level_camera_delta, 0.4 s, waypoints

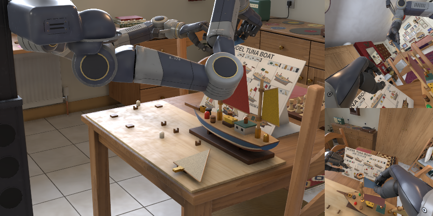R 232 274 1486, -21 89 40, 86 -2 51, 0, tips 16 38 125, 25 53 126, 7 53 126, -10 42 57, -22 42 52. L 175 342 1682, 64 65 -42, -54 76 35, 10, tips 15 -29 125, 15 -65 125, 7 -43 74, -9 -41 66, -21 -39 59. Base. Camera 651, 0 32 95, 100 1 0

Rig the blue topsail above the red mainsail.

R499531500500500500501t501507498i499497499m500497498r500500500l501499501 L500500500500500500501t500501500i500500500m500500500r500500500l500500500 B500500500
